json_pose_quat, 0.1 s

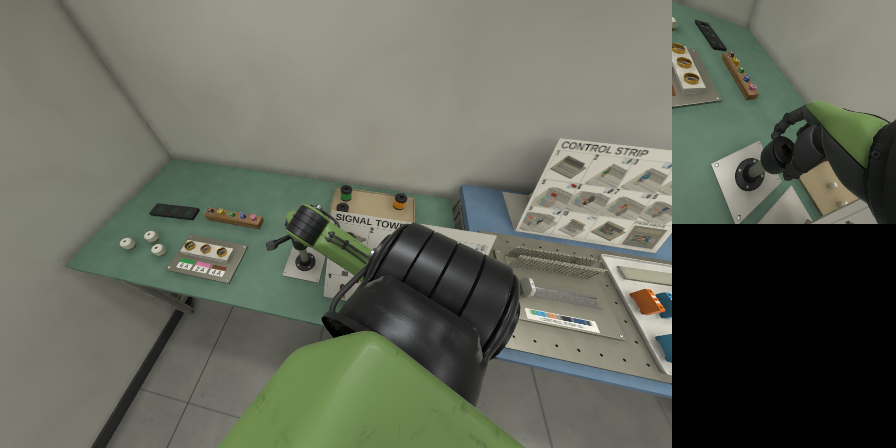R 402 -275 167, 0 0 -100, 85 -53 0, 17, tips -5 25 124, 35 68 125, 6 45 69, -10 41 62. Base. Head -52 54. Camera 95 -58 734, 36 -46 -81, -79 -61 0
{"arm": {"position": [0.402, -0.275, 0.167], "rotation": [0.001, -0.875, -0.485, 0.000], "gripper": 0.017, "thumb": [-0.005, 0.025, 0.124], "index": [0.035, 0.068, 0.125], "middle": [0.006, 0.045, 0.069], "ring": [-0.010, 0.041, 0.062]}, "base": [0.000, 0.000, 0.000], "head": [-0.909, 0.942]}

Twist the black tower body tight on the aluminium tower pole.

{"arm": {"position": [0.403, -0.274, 0.167], "rotation": [0.001, -0.874, -0.485, 0.000], "gripper": 0.002, "thumb": [0.008, 0.033, 0.124], "index": [0.026, 0.060, 0.123], "middle": [0.006, 0.045, 0.068]}, "head": [-0.906, 0.942]}
